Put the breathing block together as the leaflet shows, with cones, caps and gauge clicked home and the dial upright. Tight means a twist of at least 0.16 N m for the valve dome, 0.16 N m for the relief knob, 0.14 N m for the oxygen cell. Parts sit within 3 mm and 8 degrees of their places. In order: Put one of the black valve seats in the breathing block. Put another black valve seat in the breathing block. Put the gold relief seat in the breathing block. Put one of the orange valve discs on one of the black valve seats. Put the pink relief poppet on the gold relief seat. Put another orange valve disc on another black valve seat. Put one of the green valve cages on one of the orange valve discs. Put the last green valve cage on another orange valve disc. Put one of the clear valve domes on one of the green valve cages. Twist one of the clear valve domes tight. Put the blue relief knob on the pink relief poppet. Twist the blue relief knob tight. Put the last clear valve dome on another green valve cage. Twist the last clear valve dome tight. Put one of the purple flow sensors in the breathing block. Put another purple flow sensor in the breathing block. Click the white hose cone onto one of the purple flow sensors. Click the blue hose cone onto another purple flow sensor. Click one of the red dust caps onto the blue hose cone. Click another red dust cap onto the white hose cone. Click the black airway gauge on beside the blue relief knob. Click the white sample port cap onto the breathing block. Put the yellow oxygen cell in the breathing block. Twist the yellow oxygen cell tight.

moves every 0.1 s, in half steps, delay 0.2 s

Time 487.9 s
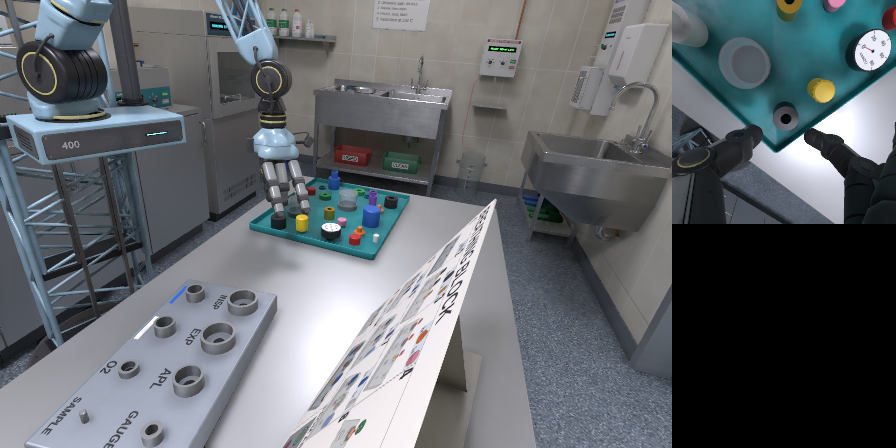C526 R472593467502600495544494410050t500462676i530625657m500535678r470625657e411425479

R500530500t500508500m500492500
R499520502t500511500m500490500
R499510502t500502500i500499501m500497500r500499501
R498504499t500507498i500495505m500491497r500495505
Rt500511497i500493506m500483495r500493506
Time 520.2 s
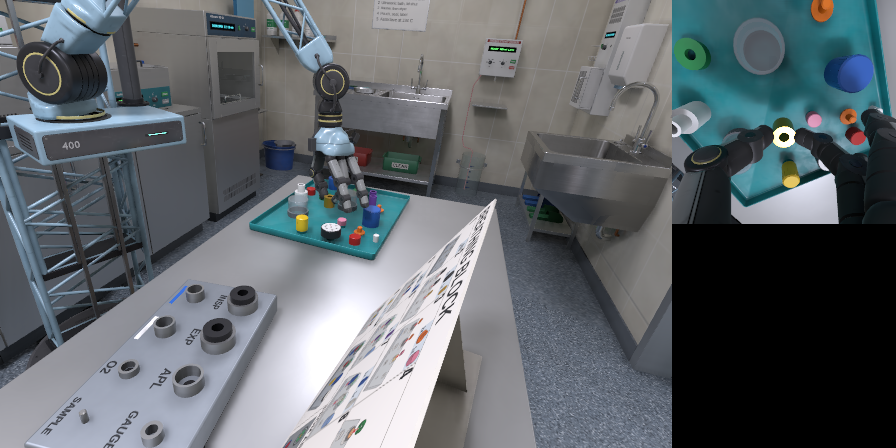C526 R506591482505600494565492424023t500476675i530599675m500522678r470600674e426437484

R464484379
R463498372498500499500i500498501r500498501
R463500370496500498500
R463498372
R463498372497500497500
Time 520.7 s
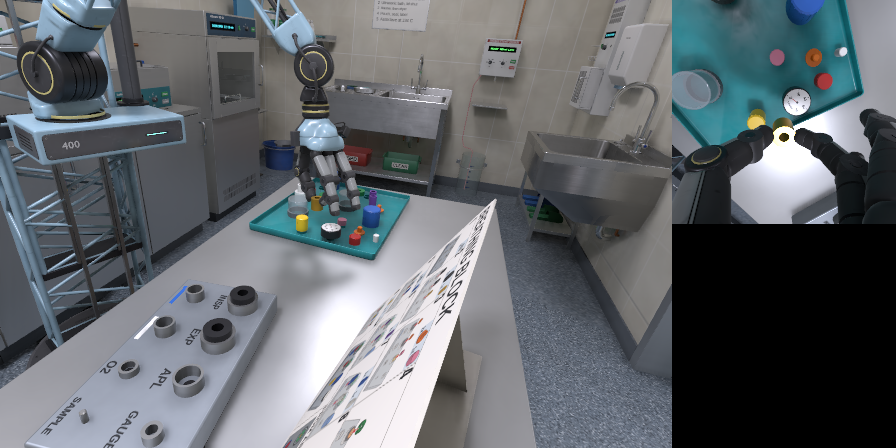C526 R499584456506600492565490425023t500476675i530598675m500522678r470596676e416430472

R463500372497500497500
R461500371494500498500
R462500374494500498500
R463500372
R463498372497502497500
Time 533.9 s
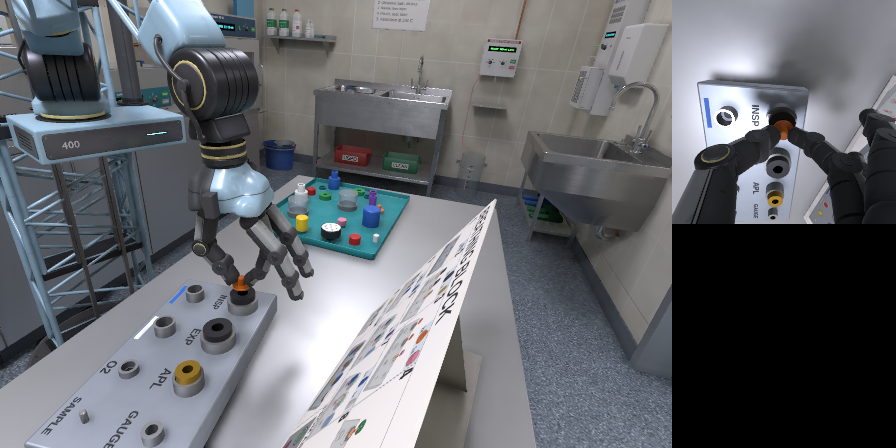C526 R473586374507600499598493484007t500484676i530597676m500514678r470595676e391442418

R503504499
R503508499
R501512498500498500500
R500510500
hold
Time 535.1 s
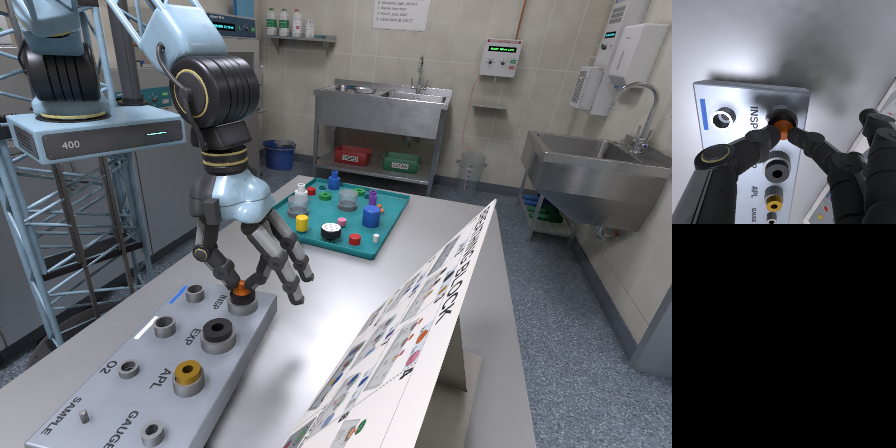C526 R473588374507600499599493484007t500484676i530597676m500514678r470595676e392443418

R500500500
hold
hold
hold
R500504500
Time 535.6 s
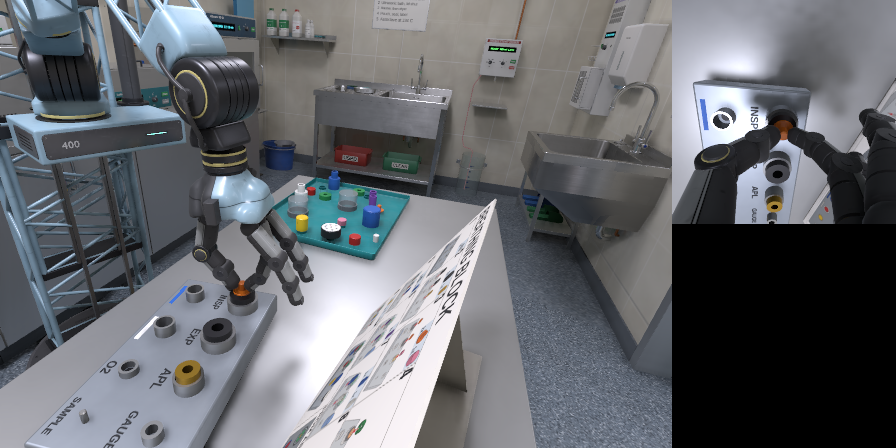C526 R473588374507600499599493484007t500484676i530597676m500514678r470595676e392443418

R500506500t500505498m500491497
R500506500t500502499m500497499
R500504500t500499500m500501500
hold
Rt500499500m500501500
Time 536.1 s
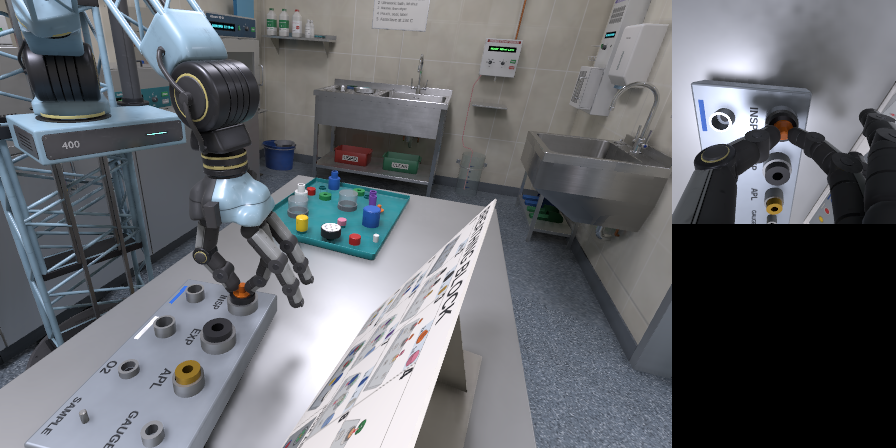C526 R473589374507600499598493484008t500483676i530597676m500514679r470595676e392443417

Rt500499500
Rt500496500m500503500
Rt500493500i500509495m500505499r500510495
Rt500493500i500516490r500517491
Rt500493500i500516490r500517490
R500498500t500498500i500516489m500501500r500516489
R499492502500502500500t500501500i500513490r500513490
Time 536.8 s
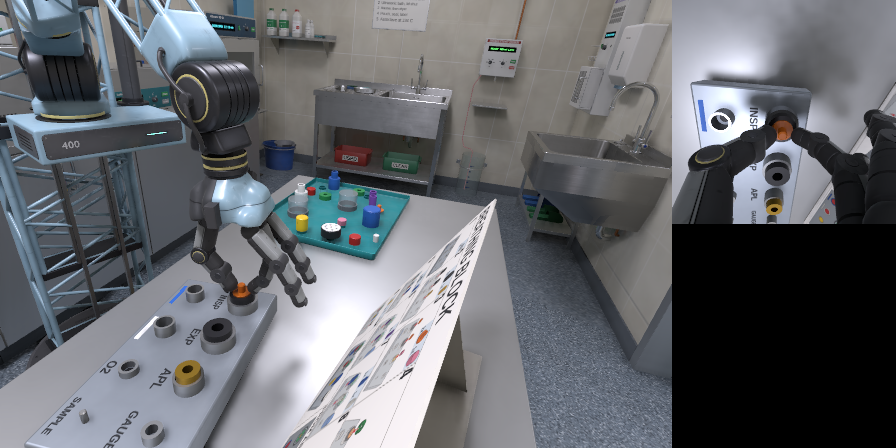C526 R473590374507600499599493484017t500479676i530601673m500519678r470600674e392444417

R500484504t500499500m500503500r500510492
R508482518500506500500t500495500i500505495m500507500r500506495
R517482537500512500500
R531490567500522500500
R539496592500528500500i500501499
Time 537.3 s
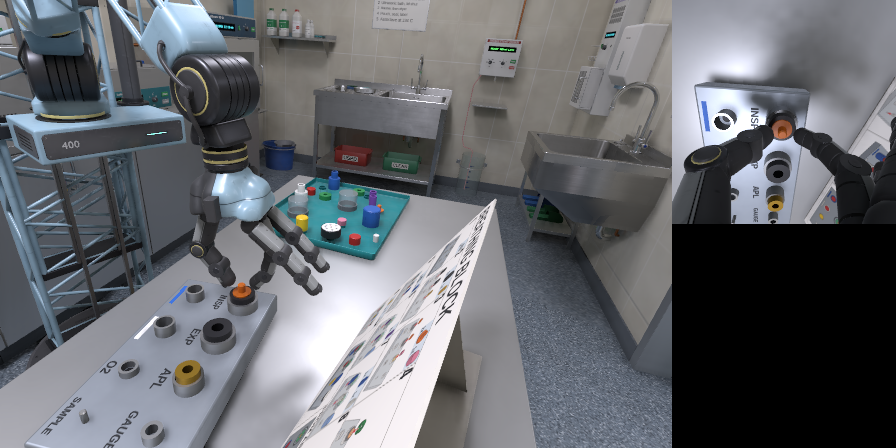C526 R474587375507600499598493482026t500474676i530623658m500523678r470623658e392442419

R546500608500532500500
R549498611498534499500i500501500
R548498613500536500500
R548500613500536500500e544488570
R549500611500536500500
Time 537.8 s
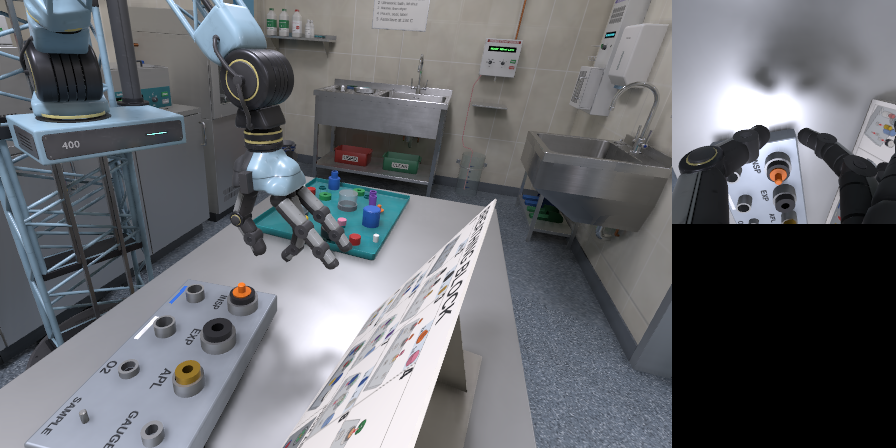C526 R484586398507600497591492458034t500471676i530625656m500527678r470624657e402436434

R548500613500534500500
R550498614500534500500
R548498613500534500500
R549500611500536500500
R548500613500536500500
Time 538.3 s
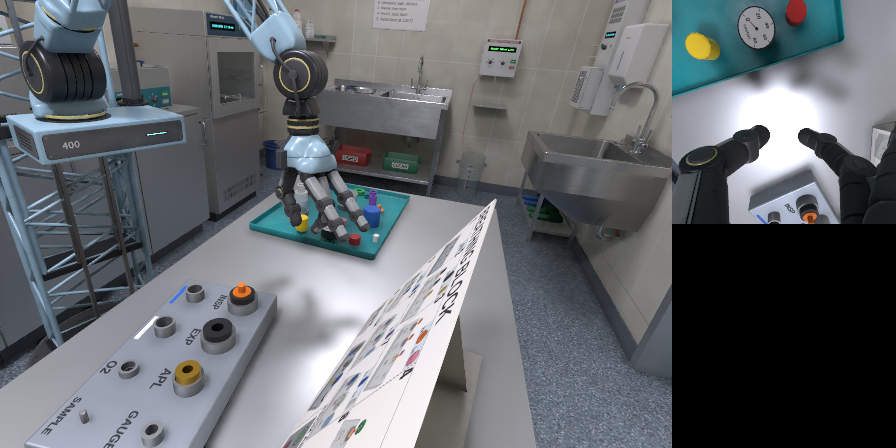C526 R496586428506600494573492432034t500471676i530625657m500527678r470624657e413434454

R550500614500534500500
R549500611500534500500
R545502605500532500500
R541510595501530498500
R530530569501522498500
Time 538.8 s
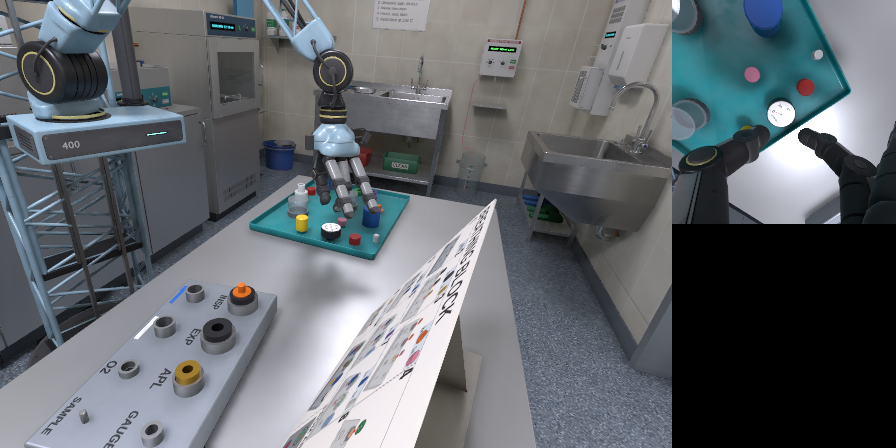C526 R508586457503600493547492412034t500471676i530625657m500527678r470624657e423436474

R518550540500512500500
R506552516
R502536505
R500516500501500498500
hold
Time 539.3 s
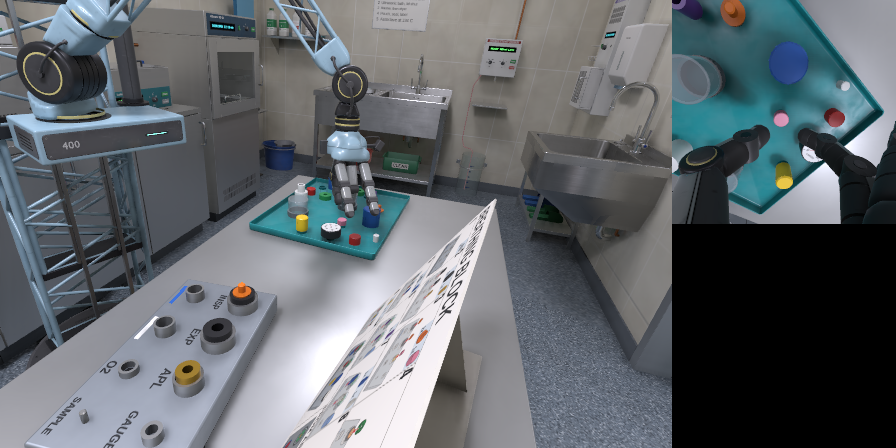C526 R515594473501600492532492406034t500470676i530625657m500527678r470624657e432442485

hold
hold
R498506499
R498514499e506508492
R498526499
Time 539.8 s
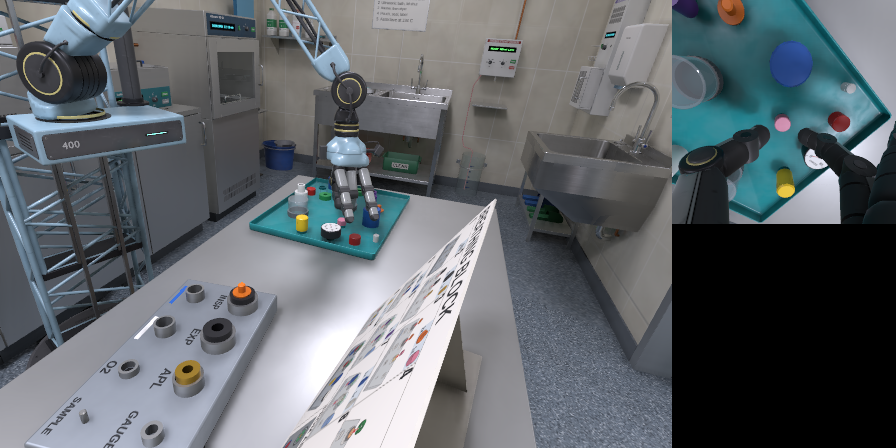C526 R515597473502600492532492406034t500470676i530625657m500527678r470624657e433444485

R501532498t500501500m500499500
R500532500t500505500m500495500
R500524500t500508500m500492500
R498516499t500511500m500489500
R500508500t500503499i500499501m500496499
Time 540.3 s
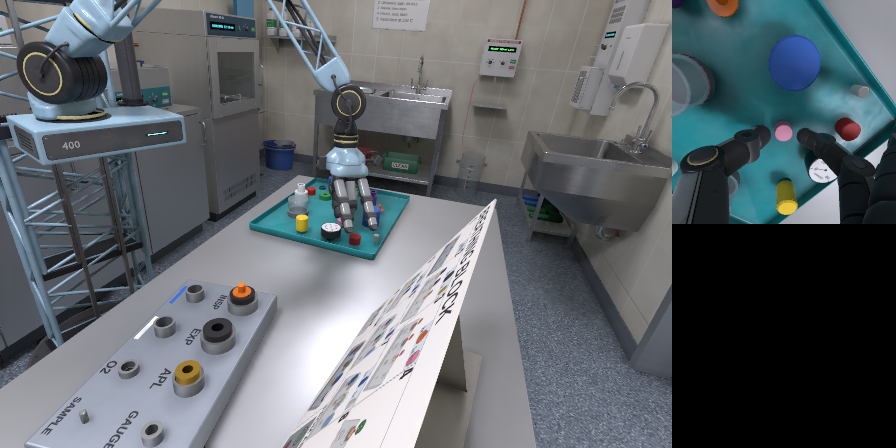C526 R515603473502600492532492406031t500472676i530625657m500526678r470624657e436447484

R500504500t500506498i500496503m500491496r500495504
Rt500509496i500492506m500484493r500493506
R500502500t500510496i500493506m500483493r500492506
Rt500511496i500492506m500484494r500492506
Ri500492506r500492506
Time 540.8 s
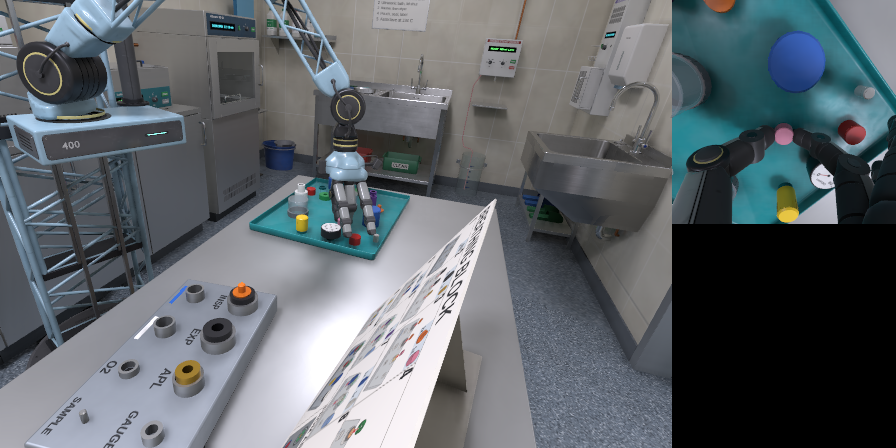C526 R515605473502600492532492406018t500478675i530619662m500520677r470619662e437448484

Rt500510497i500492506r500492505
R500498500i500492505r500492505
R500488500i500492505r500492505
R498474499500502500500r500492505
R498446495i500494503r500492505
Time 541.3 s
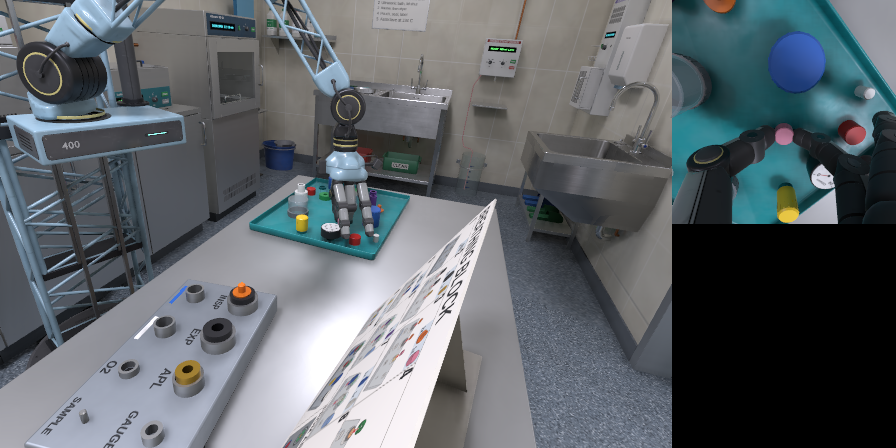C526 R515605473502600492532492406018t500478675i530607670m500520677r470607670e437448484

R496422488
R487406464
R476410438i500496502
R465430407
R460454388i500496502
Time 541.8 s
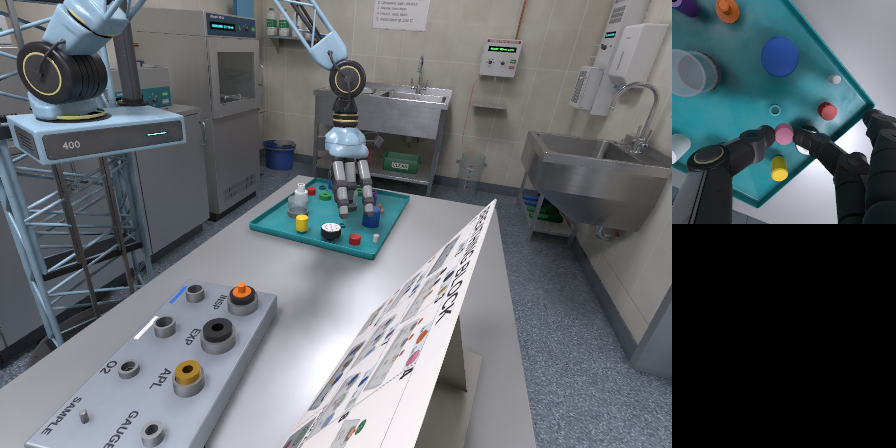C526 R513588468502600492531492405018t500478675i530600674m500520677r470598675e429440483

R455480379
R454494377
R454500377
R456500378e475500435
R454500377
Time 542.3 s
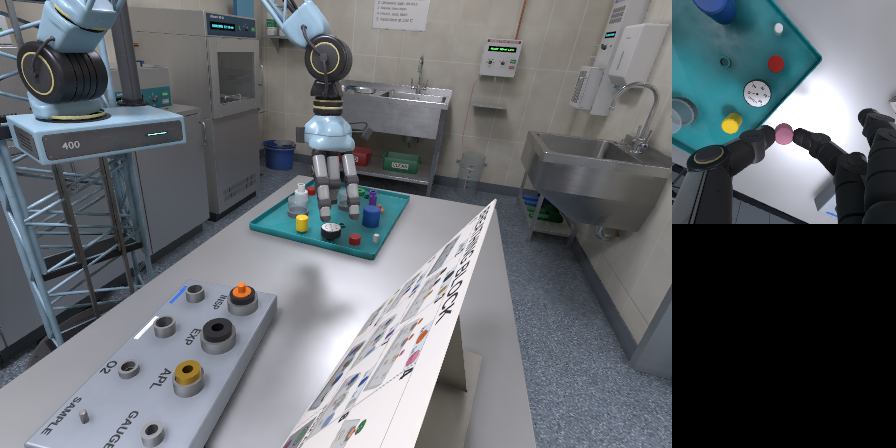C526 R503580439502600492531492405018t500478675i530596676m500520677r470598676e419433470

R454500377
R455500379
R455500379
R454500377
R454500377
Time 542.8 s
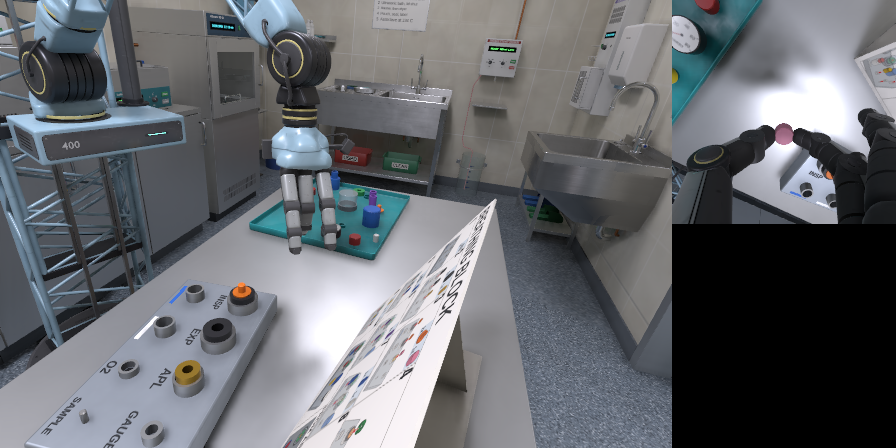C526 R491580407502600493531492405018t500478675i530596676m500520677r470598676e413434454

R455500379
R455500379
R456500378
R454500377498500499500
R454500377
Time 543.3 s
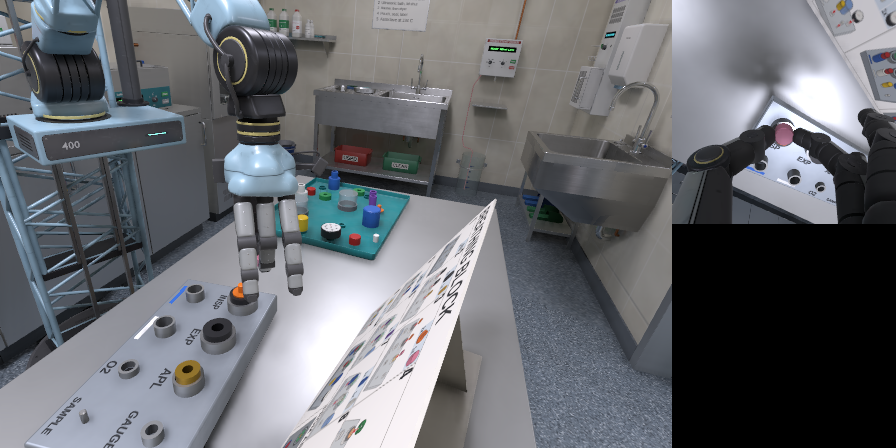C526 R481580378502600493531493405018t500478675i530596676m500520677r470598676e407438438

R455498379e473530435
R457500385
R460504394
R470518420
R482532449
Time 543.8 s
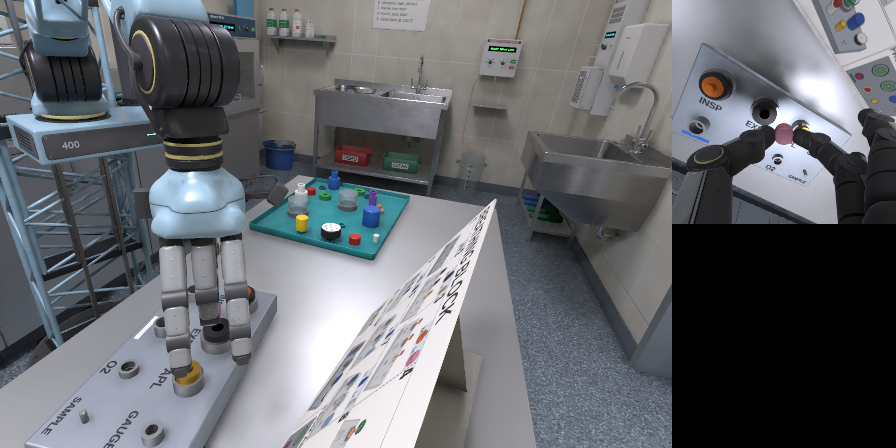C526 R468580344502600493531492405018t500478675i530596676m500520677r470598676e401446422

R492536477
R498530495
R500516500
hold
hold
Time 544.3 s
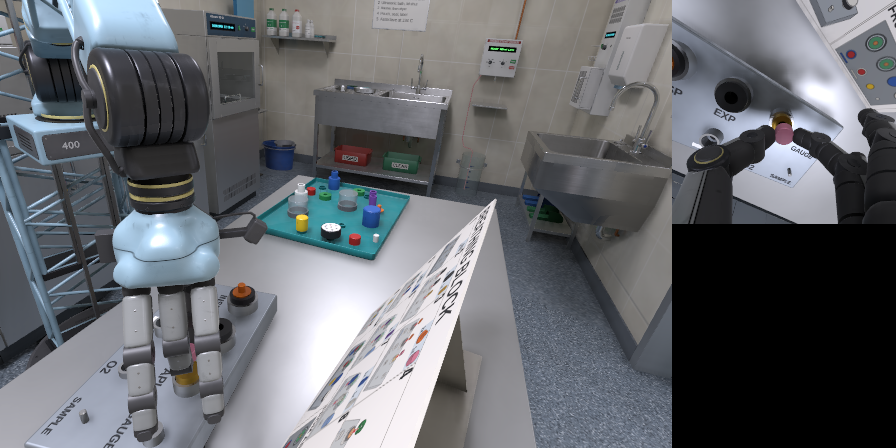C526 R465587334502600492531492405018t500478675i530596676m500520677r470598676e401453414

hold
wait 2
R500506500504500502500
R500510500506500502500
R500514500506500502500
R500510500
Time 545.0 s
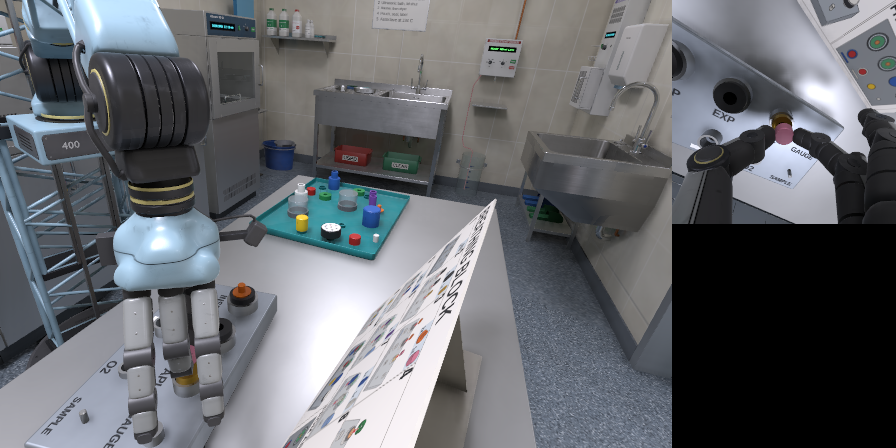C526 R465588335502600493531493405018t500478675i530596676m500520677r470598676e401454413

hold
hold
hold
R500502500
R500506500t500508497i500499500m500488496
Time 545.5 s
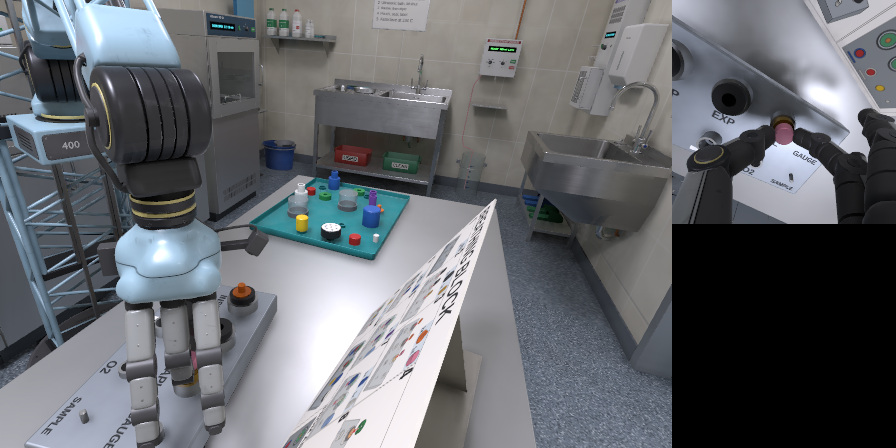C526 R465590334501600495531495405018t500478675i530596676m500520677r470598676e402456412

R500506500t500503499m500496499
R499504502t500499500i500501500m500501500
Ri500501500
Rt500499500
Rt500499500m500500499
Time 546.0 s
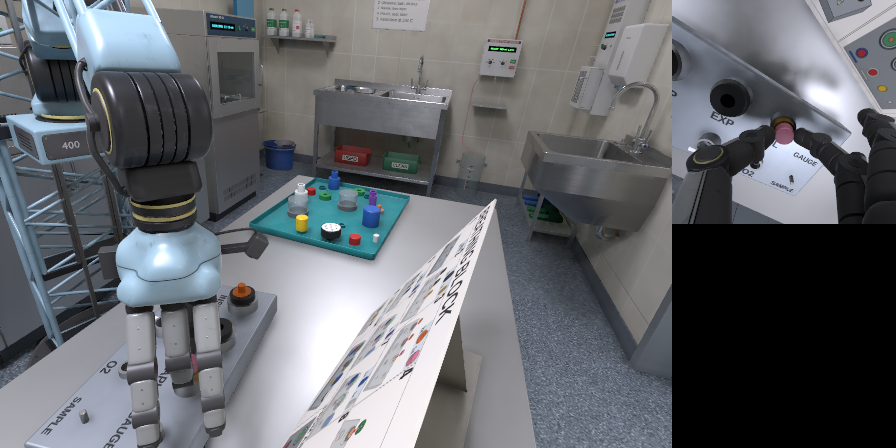C526 R465591335501600495531495405020t500478675i530595676m500521678r470598676e402457411

Rt500497500m500502500
Rt500496500m500503500
hold
R500498500i500513493m500502500r500512493
R500488500i500517490r500515491
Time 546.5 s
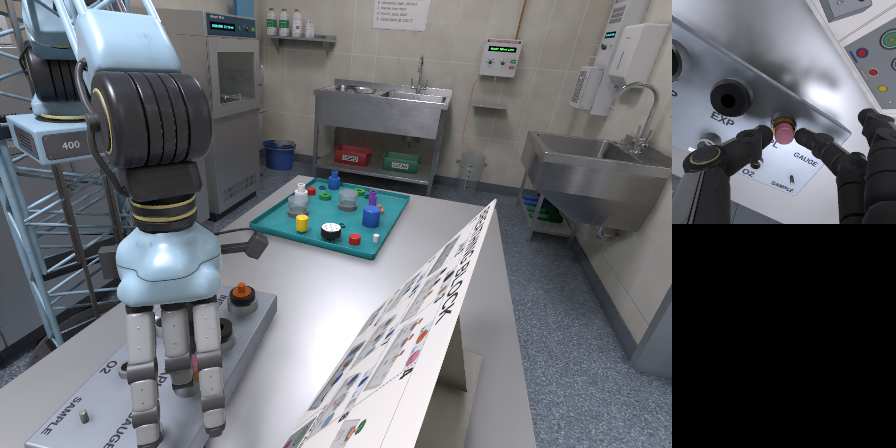C526 R465591335501600495531495405027t500474676i530596676m500524677r470598676e402457411

R499474502t500501501i500526482m500500501r500524483
R506454511500498500500t500501500
R514442528500494500500t500503499i500510492m500496499r500510492
R530454558500484500500t500502500i500504497m500499500r500504496
R541478589500478500500t500501500m500499500
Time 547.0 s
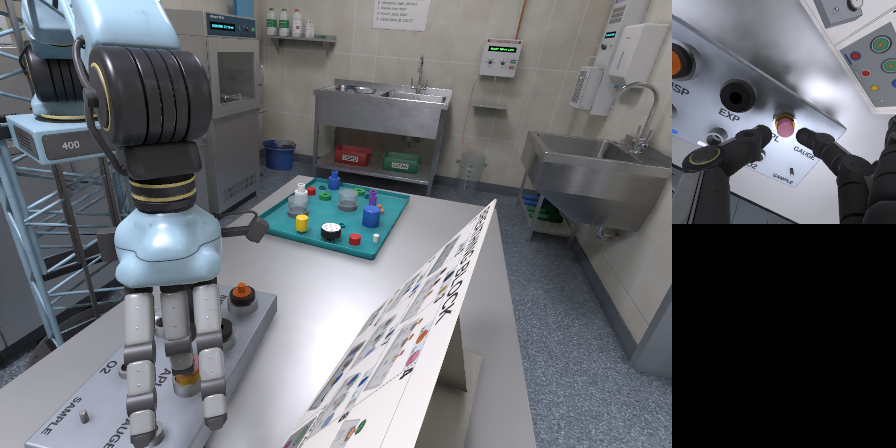C526 R466584336501600495532495405028t500473676i530623659m500525678r470622659e401454413

R552494608500472500500t500504499i500499501m500494498r500499501
R555498616500470500500t500501500i500501499m500499500r500501499
R556498621500470500500t500501500i500501499m500498500
R558500622500470500500t500505499i500498501m500493498r500496503
R558500622500470500500t500500501i500501499m500500501r500501499
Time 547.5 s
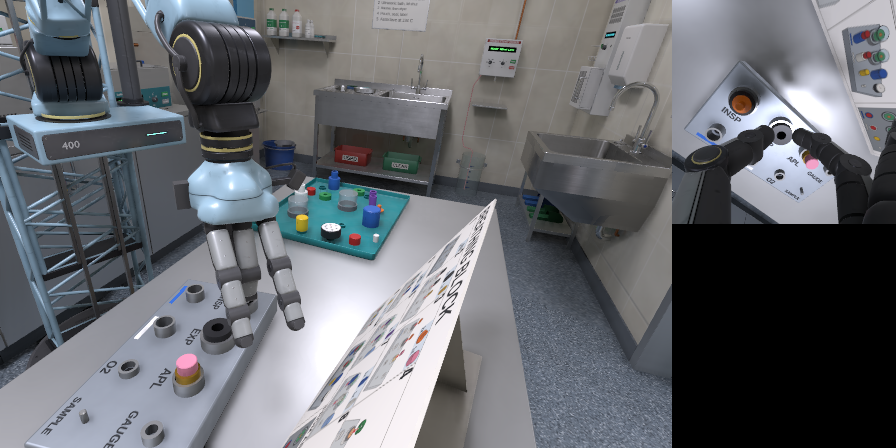C526 R477580361503600495552494415021t500476675i530624658m500521677r470624658e403444425

R558500622500470500500t500504499i500501499m500494499r500498502e514484538
R556500621500470500500t500498501m500504502r500502498e515488537
R557498619500468500500i500505496e519490538
R558498620502468501500r500502498e524492540
R558500622503470499500i500503497e525496539
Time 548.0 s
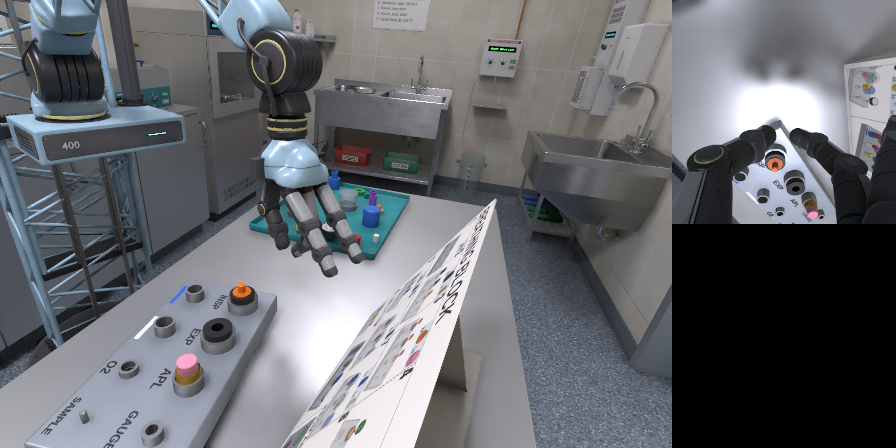C526 R492580392504600495573494432017t500478675i530621661m500518677r470623658e407439436

R556502621501470498500m500501500e526498537
R556500621500470500500
R558498620500470500500
R558500620501470498500
R557500619501470498500
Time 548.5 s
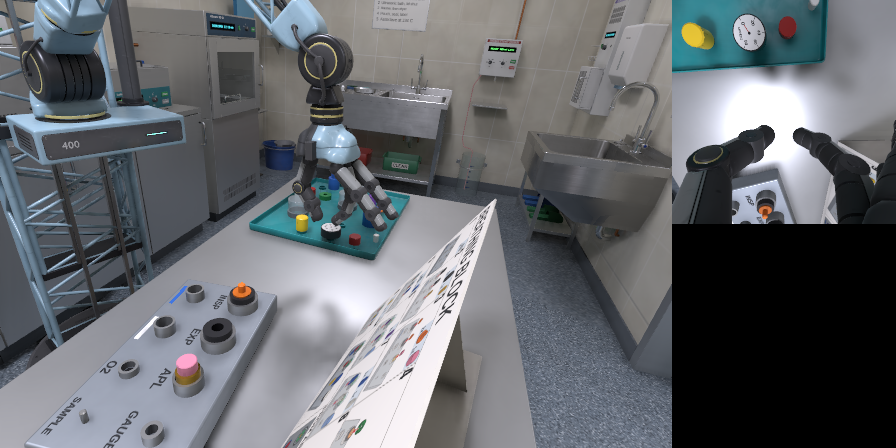C526 R507580424505600497589494455021t500477676i530624657m500521678r470624657e414438447

R558498622500470500500
R558500622500470500500
R558500622501468498500
R556500621501468498500
R557500619501470498500
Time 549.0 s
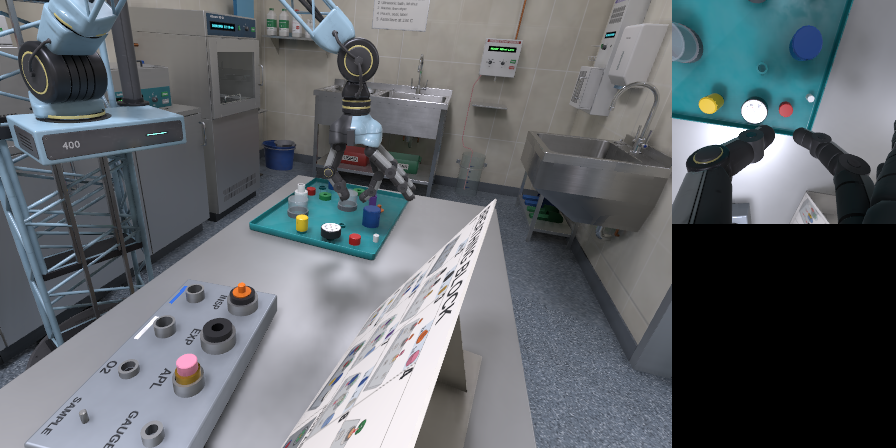C526 R522580455506600498598493481021t500477676i530624657m500521678r470624657e423440458

R558500620501470498500
R557502619501470498500
R552512608500472500500e545540532
R545530595500476500500
R530556562501484498500
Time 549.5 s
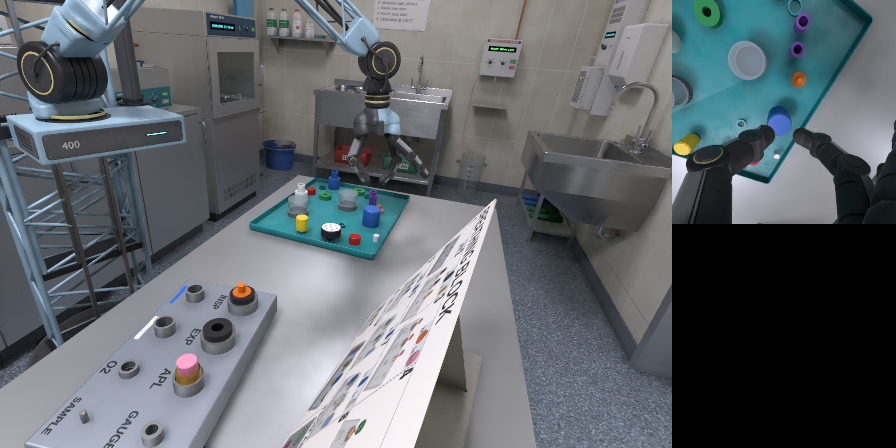C526 R536580487507600500599493509021t500477676i530624657m500521678r470624657e433447469

R518572536501492498500
R505562513
R501540503
R499516497501500498500
R499506497
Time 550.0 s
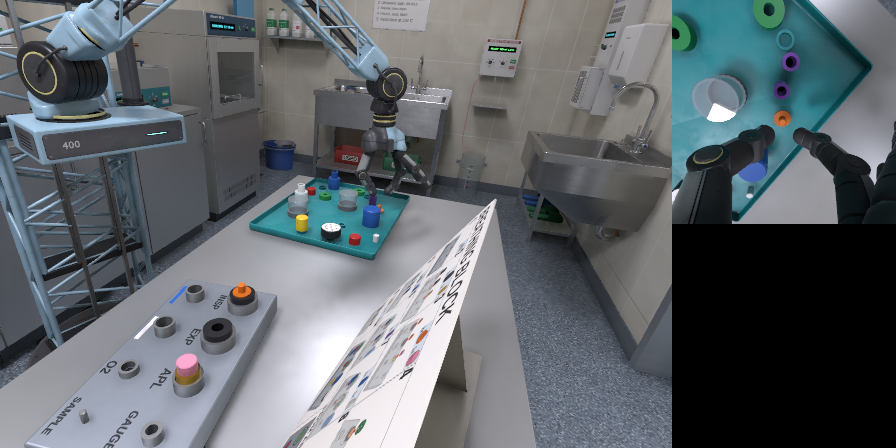C526 R542594499507600501598493519021t500477676i530624657m500521678r470624657e444459474

hold
hold
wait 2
R499498497
hold
hold
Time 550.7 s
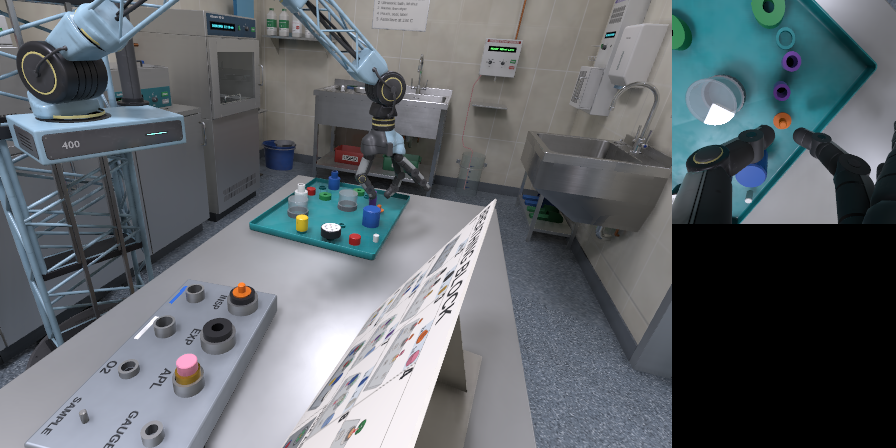C526 R542596499507600501598493519021t500477676i530624657m500521678r470624657e444460474

hold
R500506500
R500514500
R502526501
R502532501
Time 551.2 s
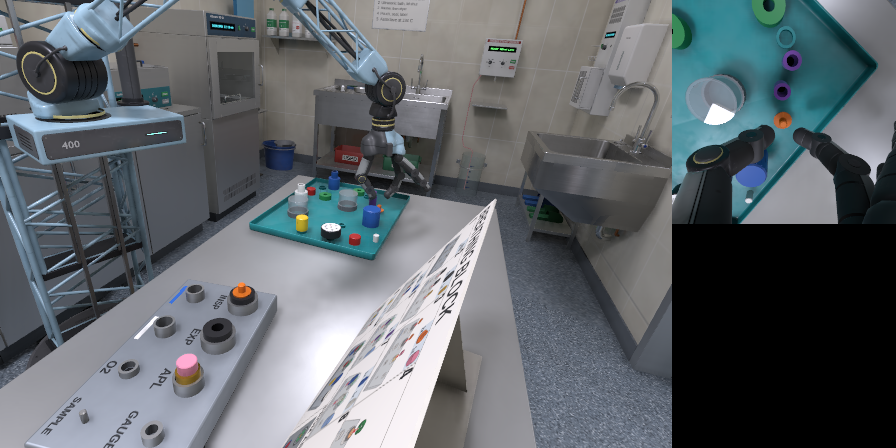C526 R542596499507600501598493519021t500477676i530624657m500521678r470624657e444460474

R500532500
R500526500
R500516500
R500508500
hold
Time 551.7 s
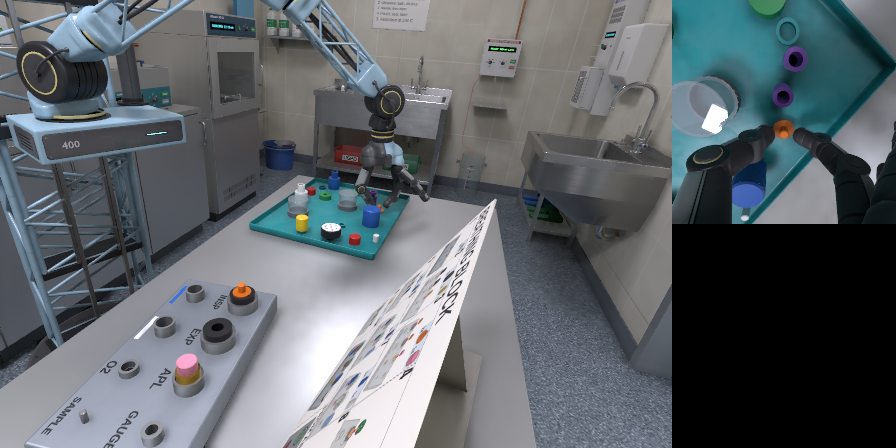C526 R542603499507600501598493519021t500477676i530624657m500521678r470624657e447464474

hold
Rt500502500m500498500
Rt500505500m500495500
Rt500505500m500495500
Rt500505500m500495500
Rt500505500m500495500
Rt500505500m500495500
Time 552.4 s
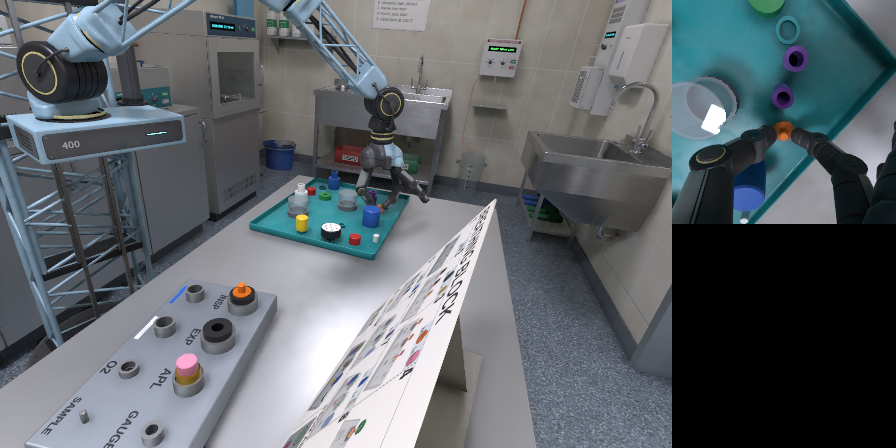C526 R542604499507600501598493519014t500480676i530624657m500518678r470624657e448464474

Rt500501500m500498499
Rt500503499i500498502m500493497r500498502
Rt500505497i500493506m500489495r500495505
Rt500507497i500493506m500487495r500493506
Rt500508497i500492506m500487495r500492506
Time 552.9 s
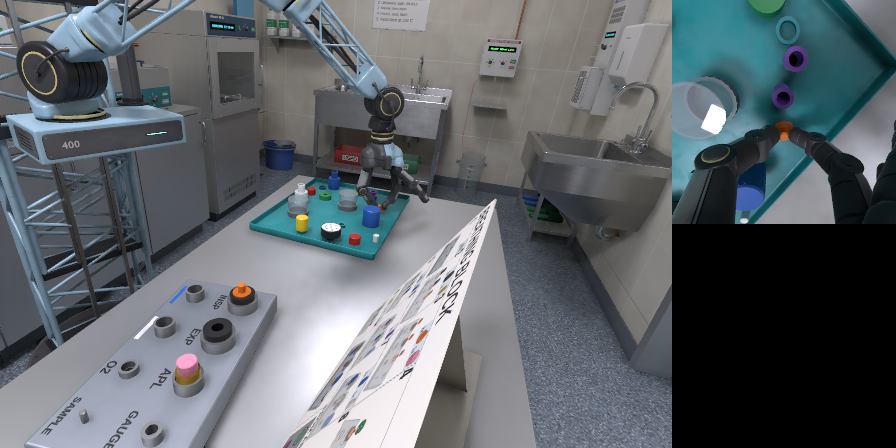C526 R542604499507600501598493519010t500483676i530624657m500516679r470624657e447464474

Ri500492506m500487495r500492506
Ri500492506r500492506
Rt500506498i500492505r500492505
Ri500492505r500492505
R500498500i500492505r500492505
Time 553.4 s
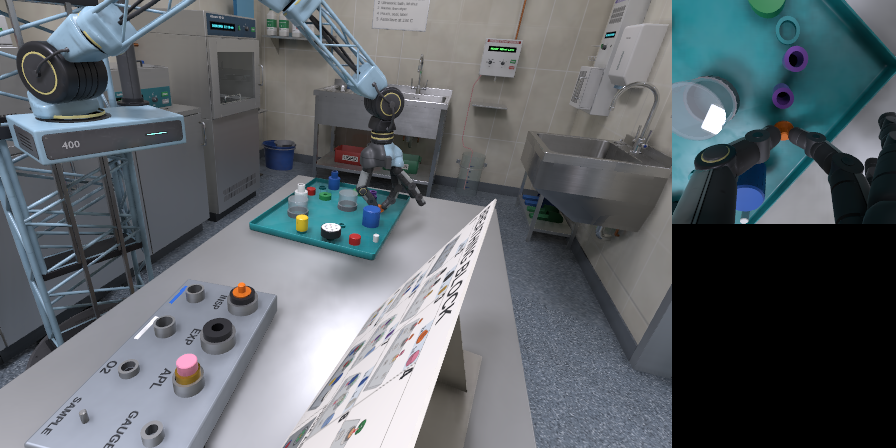C526 R542604499507600501598493519008t500484676i530612667m500515679r470613666e447464474

R500488500i500492505r500492505
R498474499i500493504r500492505
R498446495
R494420489
R482406466
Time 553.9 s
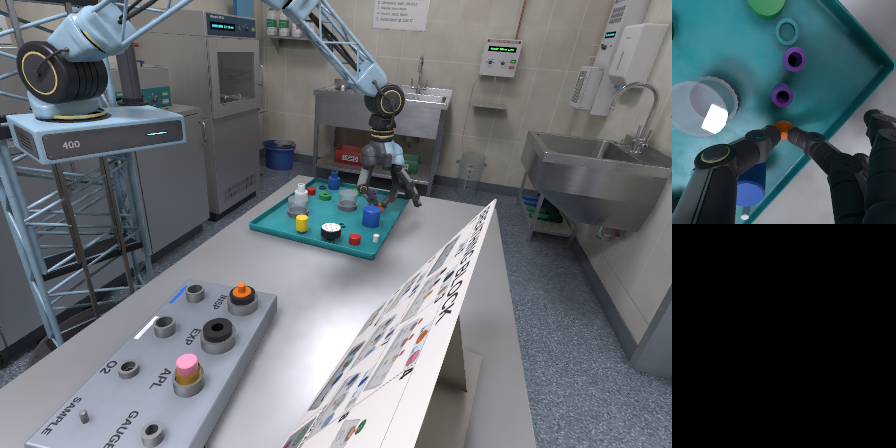C526 R542602499507600501598493519007t500484676i530600674m500514678r470601674e447463474

R469410439t500507497i500499500r500501499
R455430410
R445454393
R440478384i500497501r500498501e445466434
R439492381
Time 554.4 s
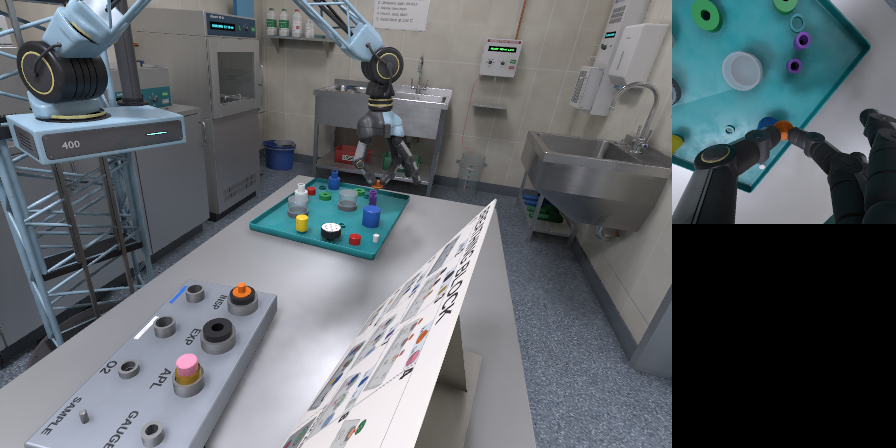C526 R538582490508600501598492519007t500484676i530598675m500514678r470598675e435449468

R440500380
R439500381
R438500383
R439500381
R439500381
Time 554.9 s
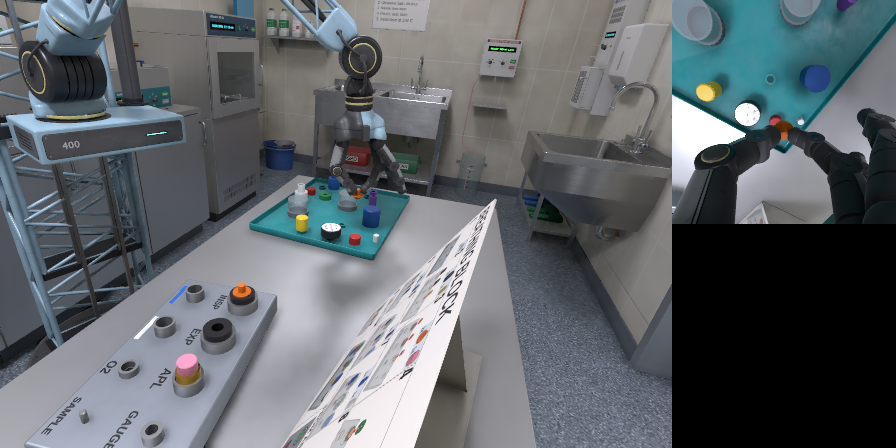C526 R521578457508600501598492519007t500484676i530595676m500514678r470597676e421441452

R439500381
R439500381499500502500
R440500384
R441500382e453504446
R439500381
